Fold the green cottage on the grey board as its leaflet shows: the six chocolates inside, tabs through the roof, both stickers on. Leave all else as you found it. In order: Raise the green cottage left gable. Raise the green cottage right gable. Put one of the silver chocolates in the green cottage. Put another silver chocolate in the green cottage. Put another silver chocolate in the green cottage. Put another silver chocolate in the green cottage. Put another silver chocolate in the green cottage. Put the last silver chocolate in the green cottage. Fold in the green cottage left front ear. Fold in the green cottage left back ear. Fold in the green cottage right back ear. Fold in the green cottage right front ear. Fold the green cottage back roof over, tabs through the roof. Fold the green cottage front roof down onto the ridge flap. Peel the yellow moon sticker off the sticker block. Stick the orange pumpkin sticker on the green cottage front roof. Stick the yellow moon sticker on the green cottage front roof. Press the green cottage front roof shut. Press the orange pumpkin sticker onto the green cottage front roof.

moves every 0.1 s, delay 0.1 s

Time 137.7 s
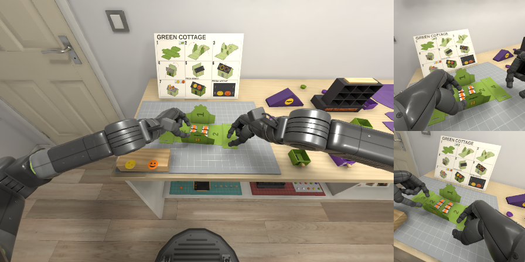C550 R529600323450586502505500600009t515530624i515564626m507543574r490540566l479539560e626569274 L496597334555582518495525403015t515473624i515431625m506456574r490460566l479461559e394584281 E500545

R484514500 Lt500497500i500504500m500501500
Lt499501500i499499500m500500501r500500501l500500501
R499500499500500500500 Lt500499500i500502500
Lt500494499i500506499m500500498r500500499l500500499
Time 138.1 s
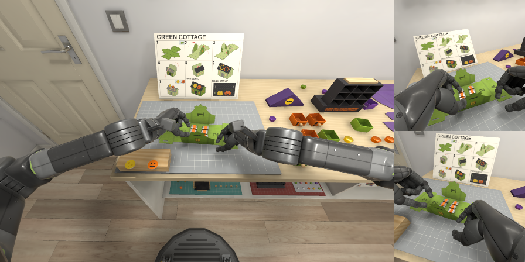C550 R523606324447585505510500600010t515529624i515564626m507544574r490540566l479539560e623573277 L496597334555582518495525403010t515471624i515435625m506457574r490459566l479461560e394584281 E500545

Lt500499500i500501500m499500500r500501500l501500500
Lt500501500m500500501
Lt500503501m500500501r500500501
hold
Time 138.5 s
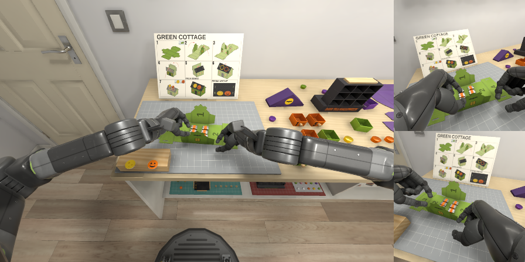C550 R523606323447585505510500600010t515529624i515564626m507544574r490540566l479539560e623573277 L496597334555582518495525403008t515469624i516437625m506457574r490460566l479461560e394584281 E500545

hold
hold
hold
R501499500 L501499500
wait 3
